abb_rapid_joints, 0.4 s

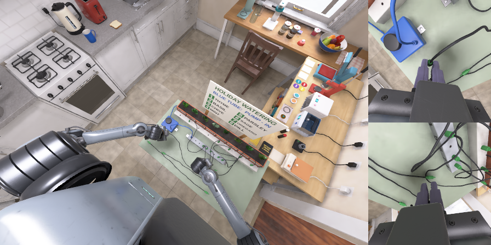R joints 12 24 -71 95 -14 -91 14, 284 -108 1009, 22 -34 -92, 90 -30 32, 8. L joints -19 43 -29 111 -26 -56 23, 282 256 1023, 25 -1 -97, -72 -67 -18, 10. Torso joints 786. Base. Camera 202 31 1891, 25 19 -95, 60 -80 0
T_ROB_R: MoveAbsJ [11.6,23.9,-71.2,95.4,-13.9,-90.9,14.0], vmax, fine, tool0;
T_ROB_R: g_MoveTo 7.6;
T_ROB_L: MoveAbsJ [-18.9,42.9,-28.6,110.7,-26.3,-56.4,23.2], vmax, fine, tool0;
T_ROB_L: g_MoveTo 10.2;
Set_torso [786.5];
Set_base [0.0,0.0,0.0];

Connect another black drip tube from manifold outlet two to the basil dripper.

T_ROB_R: MoveAbsJ [17.3,22.3,-79.8,88.5,-18.9,-92.3,9.7], vmax, fine, tool0;
T_ROB_R: g_MoveTo 25.0;
T_ROB_L: MoveAbsJ [-18.9,42.9,-28.5,110.7,-26.4,-56.4,23.2], vmax, fine, tool0;
T_ROB_L: g_MoveTo 0.0;
Set_base [0.0,-0.1,0.0];
